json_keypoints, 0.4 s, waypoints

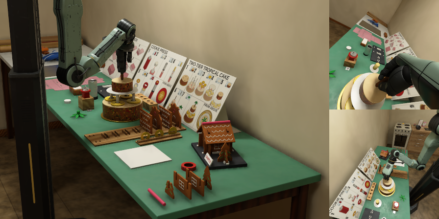R 291 288 239, -2 4 -100, 6 100 4, 5, tips 19 41 148, 31 64 150, 8 66 149, -14 52 68. Base. Camera 175 -2182 855, 12 94 -32, 99 -13 0
{"arm": {"points": [293.7, 283.8, 358.5, 290.3, 276.1, 238.2, 291.7, 300.7, 239.1], "thumb": [19.1, 41.4, 148.4], "index": [31.2, 64.4, 149.6], "middle": [7.6, 65.8, 149.3], "ring": [-14.2, 51.8, 68.1]}, "base": [0.0, 0.0, 0.000]}

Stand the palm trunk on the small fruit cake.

{"arm": {"points": [293.7, 283.7, 356.1, 290.6, 278.3, 235.9, 291.7, 298.3, 236.6], "thumb": [19.4, 46.9, 146.3], "index": [30.2, 61.1, 148.4], "middle": [7.6, 63.7, 148.3], "ring": [-14.2, 51.8, 67.9]}, "base": [0.1, 0.0, 0.000]}
